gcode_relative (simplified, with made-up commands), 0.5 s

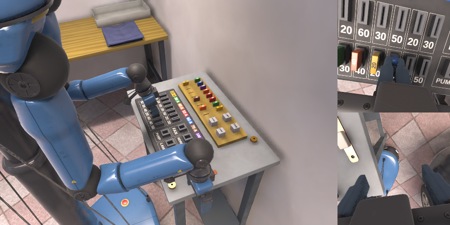R 362 -284 66, 0 0 -100, 0 -100 0, 94. L 353 155 64, 22 0 -98, 0 -100 0, 8. Base. Camera 188 -635 806, 20 70 -69, 94 -34 -7

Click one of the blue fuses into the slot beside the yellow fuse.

T2 G91 G1 X0.1 Y0.2 Z4.5 A0.0 B0.0 C0.0 S23.3
